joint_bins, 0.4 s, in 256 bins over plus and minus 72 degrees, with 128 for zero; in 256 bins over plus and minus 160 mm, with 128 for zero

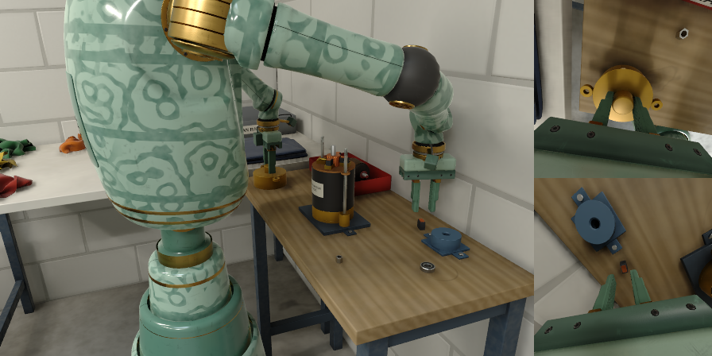R joints 77 17 -102 62 -121 80 -43, 542 -136 836, 0 -1 -100, -93 37 0, 27. L joints 78 64 -116 121 79 -71 85, 314 297 834, -1 0 -100, -3 -100 0, 34. Torso joints 379. Base. Camera -77 -857 1243, 29 89 -34, 94 -33 -4

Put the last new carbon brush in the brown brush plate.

123 126 128 122 128 123 126 62 128 128 128 128 128 128 128 54 128 128 128 128
